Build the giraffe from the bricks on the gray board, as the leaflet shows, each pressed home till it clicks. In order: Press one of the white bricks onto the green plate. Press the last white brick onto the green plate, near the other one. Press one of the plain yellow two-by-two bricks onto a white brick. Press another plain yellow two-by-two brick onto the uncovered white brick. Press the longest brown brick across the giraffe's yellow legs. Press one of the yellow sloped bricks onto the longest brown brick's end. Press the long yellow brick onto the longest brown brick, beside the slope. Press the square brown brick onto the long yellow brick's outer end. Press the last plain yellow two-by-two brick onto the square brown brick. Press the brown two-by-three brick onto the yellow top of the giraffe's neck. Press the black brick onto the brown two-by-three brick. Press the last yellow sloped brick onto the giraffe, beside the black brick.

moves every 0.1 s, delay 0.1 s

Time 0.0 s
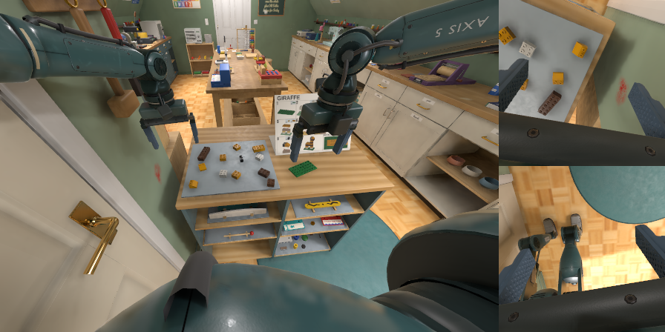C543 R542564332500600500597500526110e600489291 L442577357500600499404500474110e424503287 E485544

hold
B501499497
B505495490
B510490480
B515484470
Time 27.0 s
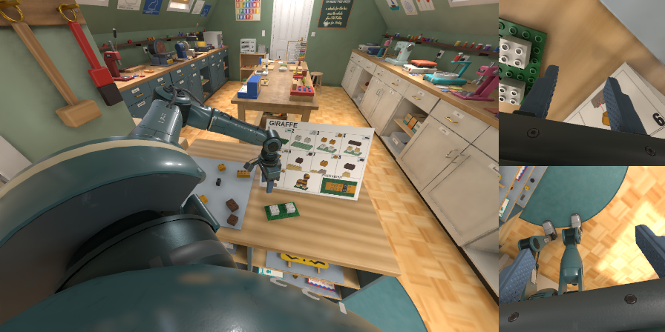C540 R611565236500600500564500423110e598489165 L512626369500600499471500596050e445539351 E550541

L460496533500495500500
L459497532500495500500
L460497532500496500500
L460497532501496501500
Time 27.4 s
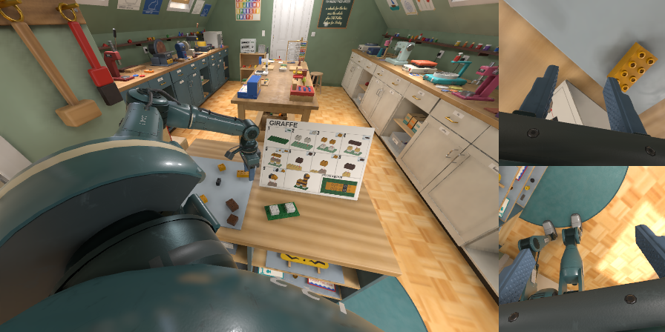C540 R611565236500600500564500423110e598489165 L494625383500600499464501593050e435539347 E550541

L460497532501495501500
L461498532500495500500
L461500532500495500500
L465503528501496500500
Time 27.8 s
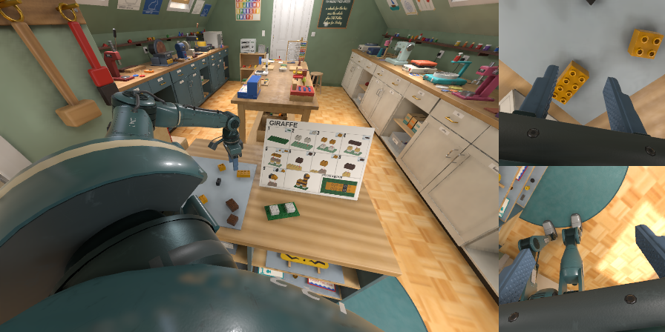C540 R611565236500600500564500423110e598489165 L476624398500600499458501591050e431540345 E550541

L472505522501497500500
L480508517500497500500e507499505
L489512510
L495510506
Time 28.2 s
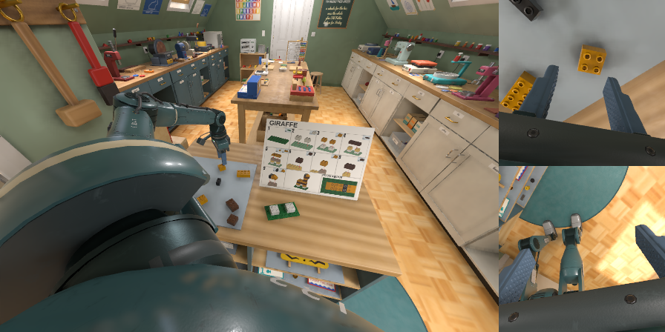C540 R611565236500600500564500423110e598489165 L465627406500600500453501588050e434540347 E550541

hold
L500501500
hold
hold
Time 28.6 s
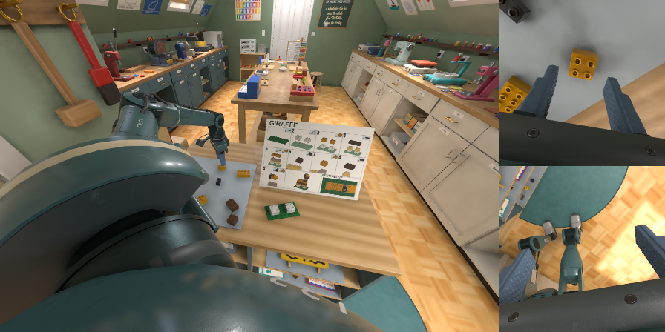C540 R611565236500600500564500423110e598489165 L464629407500600500453500588050e434541347 E550541

L500507500
L499514500500499500500
L499517500
L500517500
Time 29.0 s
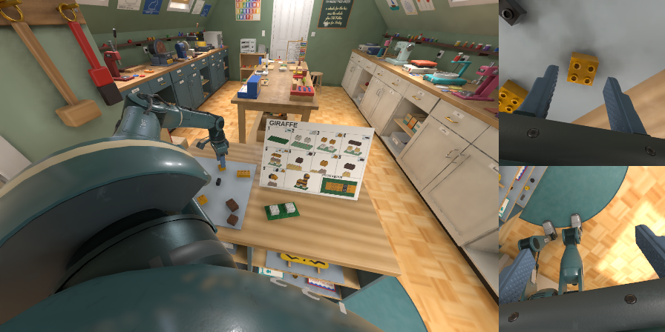C540 R611565236500600500564500423110e598489165 L464634407500600500453500588050e436542348 E550541

L500516500
L500513500
L500507500
hold
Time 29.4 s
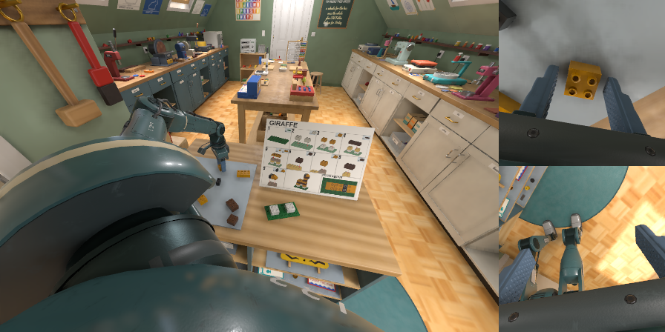C540 R611565236500600500564500423110e598489165 L464639407500600500453500588050e439544349 E550541

L500500500
L500500500500500500460
L500500500500500500460
L500500500500500500460
L500500500500500500462
